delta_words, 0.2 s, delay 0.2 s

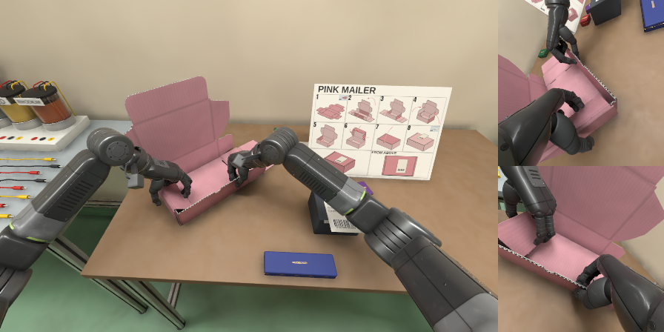R -40 492 440, -17 98 -11, -63 -3 78, 0, tips 14 38 123, 20 50 124, 6 51 124, -10 43 55, -22 42 50. L -221 489 380, -13 99 -9, -81 -16 -57, 60, tips 14 -9 124, 24 -85 125, 7 -84 125, -10 -40 66, -21 -39 60. Base. Head 0 42. Camera 543, 0 69 72, 100 0 0

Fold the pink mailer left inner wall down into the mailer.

R right 2 down 6 near 1 tipaway 0t503534482i499487493m499481488r500500500l500500500 L left 1 up 2 near 3 tipaway 0t500501500i500501500m500500500r500501500l500500500
